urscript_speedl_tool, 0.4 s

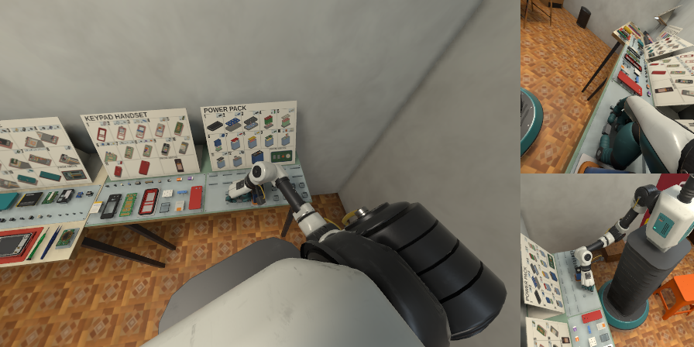R -89 704 342, 0 100 0, -100 0 -8, 13, tips 18 27 106, 18 67 108, 7 43 74, -10 40 66, -21 39 59. Base. Head -29 54. Camera 1507, 0 82 57, 100 0 0

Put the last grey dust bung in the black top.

speedl(in_tool([0.000, 0.000, 0.000, 0.00, 0.00, 0.00]), a=5)
rq_move(241)
set_thumb([0.000, 0.013, 0.000])
set_index([0.001, -0.011, 0.000])
set_middle([0.000, 0.000, 0.000])
set_ring([0.000, 0.000, 0.000])
set_little([0.000, 0.000, 0.000])
set_base([0.000, 0.000, 0.000])
set_head([0.00, 0.00])
